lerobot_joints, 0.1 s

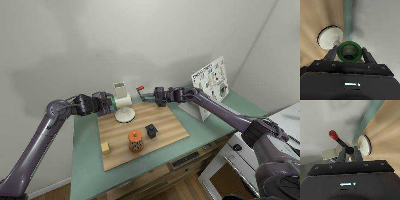R joints 46 50 -49 79 -34 25 -38, 662 -163 132, 50 82 -28, -19 -21 -96, 25. L joints 44 22 -34 89 -52 -41 0, 668 23 143, 64 -45 -62, 71 6 70, 78. Torso joints 779. Base. Camera 138 -27 597, 71 -23 -66, -30 -95 0
{"right_j1.pos": 46.0, "right_j2.pos": 50.3, "right_j3.pos": -49.1, "right_j4.pos": 79.0, "right_j5.pos": -34.2, "right_j6.pos": 25.1, "right_j7.pos": -38.1, "right_grip.pos": 22, "left_j1.pos": 43.8, "left_j2.pos": 21.7, "left_j3.pos": -33.8, "left_j4.pos": 89.1, "left_j5.pos": -52.4, "left_j6.pos": -40.8, "left_j7.pos": -0.4, "left_grip.pos": 71, "t1.pos": 778.9, "forward.pos": 0.0, "left.pos": 0.0, "turn_left.pos": 0.0}

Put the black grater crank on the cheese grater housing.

{"right_j1.pos": 43.4, "right_j2.pos": 45.6, "right_j3.pos": -45.7, "right_j4.pos": 76.5, "right_j5.pos": -30.9, "right_j6.pos": 25.9, "right_j7.pos": -32.2, "right_grip.pos": 0, "left_j1.pos": 43.7, "left_j2.pos": 21.7, "left_j3.pos": -33.8, "left_j4.pos": 89.2, "left_j5.pos": -52.4, "left_j6.pos": -40.8, "left_j7.pos": -0.3, "left_grip.pos": 62, "t1.pos": 778.9, "forward.pos": -0.1, "left.pos": -0.1, "turn_left.pos": 0.0}
